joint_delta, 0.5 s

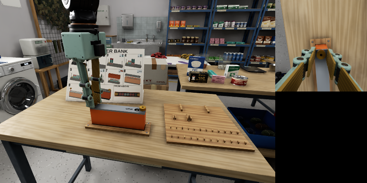R joints 36 58 70 0 51 -25, 812 -576 114, 0 0 -100, -19 -98 0, 31. Torso joints 223. Base. Camera 552 -119 363, 17 -90 -40, -98 -19 1

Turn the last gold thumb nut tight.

R501500501501498042500 B500500500
